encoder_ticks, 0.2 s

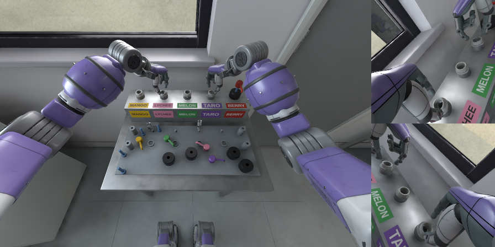R joints 70 22 -29 88 40 -77 1, 620 -119 160, 3 2 -100, 88 47 3, 18, tips 15 23 124, 15 70 126, 6 43 73, -10 40 66. L joints 79 31 -49 87 50 -67 10, 620 104 158, 4 -2 -100, -86 50 -4, 19, tips 15 -23 124, 15 -70 126, 6 -43 73, -10 -40 66. Torso joints 434. Base. Head 0 55. Camera 157 0 546, 57 0 -82, 0 -100 0
2839,2303,1715,3044,2500,1168,2057,18,15,23,124,15,70,126,6,43,73,-10,40,66,2946,2402,1490,3039,2617,1288,2166,19,15,-23,124,15,-70,126,6,-43,73,-10,-40,66,434,0,0,2048,2048,2674

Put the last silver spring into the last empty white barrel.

2815,2290,1708,3128,2395,1110,2212,18,15,24,124,15,70,125,6,44,74,-10,41,66,2938,2423,1497,3079,2616,1273,2186,19,15,-23,124,15,-70,126,6,-44,74,-10,-40,65,434,0,0,2048,2047,2674
